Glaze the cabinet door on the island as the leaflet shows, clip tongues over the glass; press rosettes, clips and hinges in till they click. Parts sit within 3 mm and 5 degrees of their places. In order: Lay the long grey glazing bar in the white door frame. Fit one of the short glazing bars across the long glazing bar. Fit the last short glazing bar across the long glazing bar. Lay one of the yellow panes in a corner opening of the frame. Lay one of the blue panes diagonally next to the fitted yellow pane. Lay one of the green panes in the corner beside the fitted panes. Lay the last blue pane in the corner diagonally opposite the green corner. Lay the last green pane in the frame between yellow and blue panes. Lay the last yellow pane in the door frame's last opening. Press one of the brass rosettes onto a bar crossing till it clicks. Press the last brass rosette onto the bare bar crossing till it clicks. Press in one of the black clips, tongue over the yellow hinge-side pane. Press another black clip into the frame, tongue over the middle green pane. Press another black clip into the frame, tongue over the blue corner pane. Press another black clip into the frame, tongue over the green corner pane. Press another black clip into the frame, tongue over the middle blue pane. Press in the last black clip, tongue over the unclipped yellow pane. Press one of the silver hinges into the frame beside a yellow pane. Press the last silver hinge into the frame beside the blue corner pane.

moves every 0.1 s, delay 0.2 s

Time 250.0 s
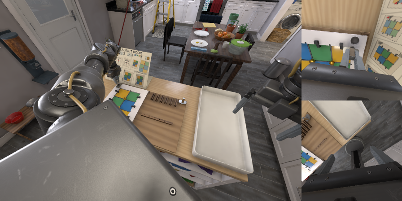C550 R578580293500600500567500426110e580478234 L428660434500600500543500590016e445574373 E548550

L493511504
L496509501
L499505500
hold
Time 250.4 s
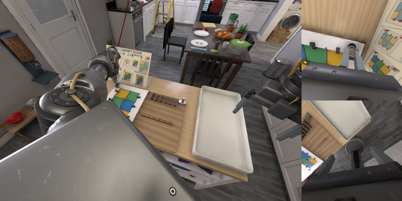C550 R578580293500600500567500426110e581478234 L424663437500600500535500594016e445579372 E548550

hold
hold
L500500500
hold
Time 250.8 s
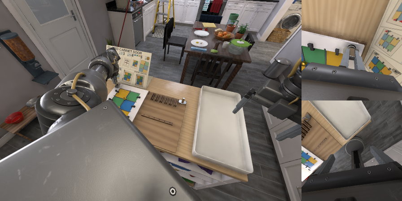C550 R578580293500600500567500426110e580478234 L424664437500600500535500594016e444579372 E548550

hold
hold
L500499499
hold
